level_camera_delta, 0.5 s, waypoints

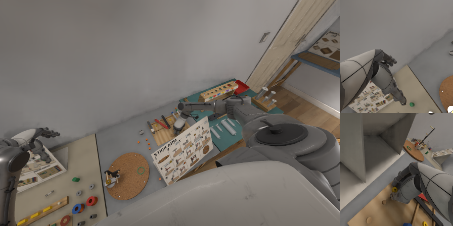R 78 830 450, 0 100 0, -68 0 -73, 18, tips 16 33 135, 26 67 136, 7 67 136, -11 43 72. L -507 476 187, 0 100 0, 40 0 -91, 104, tips 9 10 133, 25 -112 135, 6 -113 135, -11 -113 131. Base. Head -24 52. Camera 851, 0 79 61, 100 0 0

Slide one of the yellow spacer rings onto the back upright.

R500500500500500500482t501506500i500492500m500491500r500500500 L499500500500500500500 B500500500 E496502
